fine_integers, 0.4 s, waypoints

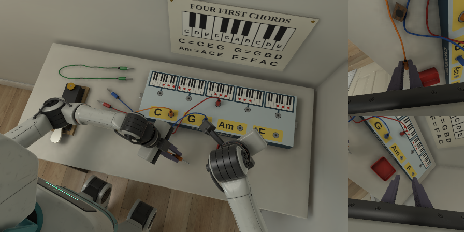R 483 -373 256, 48 -15 -87, 72 -50 48, 35. L 394 -195 58, 4 -45 -89, 100 -4 7, 14. Base. Camera 246 -295 994, 28 18 -94, 45 -89 -3
48328,-37293,25619,23814,13144,5083,3548,39448,-19488,5811,19928,18814,-4030,1352,0,0,0

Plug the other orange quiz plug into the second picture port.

48326,-37304,25607,23817,13142,5078,3548,44160,-17046,15847,21034,13814,-1593,0,-3,-6,-3
